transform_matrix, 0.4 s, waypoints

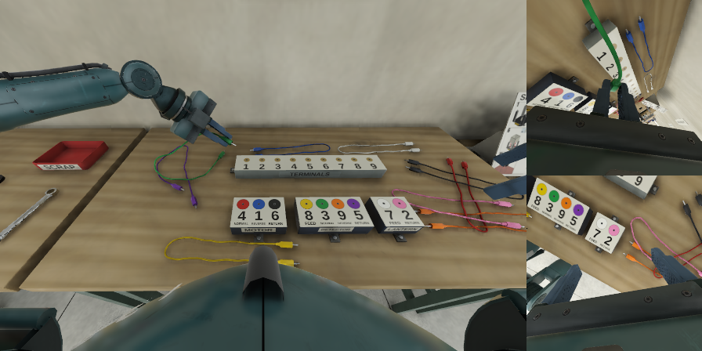R 325 -415 213, 27 24 -93, 67 -75 0, 110. L 515 105 156, 21 -61 -76, 66 -49 57, 14. Base. Head 0 46. Camera 110 0 428, 70 0 -72, 0 -100 0
right matrix: 0.697 0.666 0.266 0.325 0.622 -0.746 0.238 -0.415 0.358 -0.001 -0.934 0.213; gripper: 0.110
left matrix: 0.722 0.660 0.209 0.515 0.622 -0.488 -0.612 0.105 -0.302 0.572 -0.763 0.156; gripper: 0.014
base: 0.000 0.000 0.000
head: 0.000 0.798

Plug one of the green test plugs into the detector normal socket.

left matrix: 0.891 0.304 0.337 0.474 0.448 -0.706 -0.548 0.029 0.072 0.639 -0.766 0.173; gripper: 0.000
head: 0.002 0.797
